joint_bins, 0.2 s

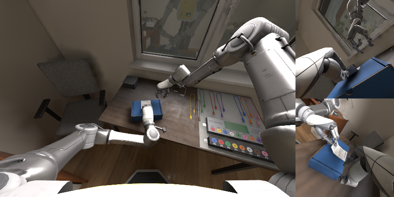R joints 99 36 -146 83 33 32 51, 653 -103 132, 0 1 -100, -1 100 1, 20, tips 14 25 134, 16 76 136, 7 47 80, -11 43 72. L joints 38 19 -91 95 -46 -101 104, 564 4 110, 75 16 -64, -64 -7 -76, 0, tips 18 -44 133, 18 -55 135, 7 -48 68, -11 -46 60. Torso joints 771. Base. Head 0 49. Camera 134 -1 706, 66 0 -75, 0 -100 0

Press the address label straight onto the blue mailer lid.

125 124 138 128 121 119 138 48 128 128 128 128 128 128 128 128 128 128 128 128 128 128 128 128 128 128 128 0 128 128 128 128 128 128 128 128 128 128 128 128 127 128 128 128 128 128
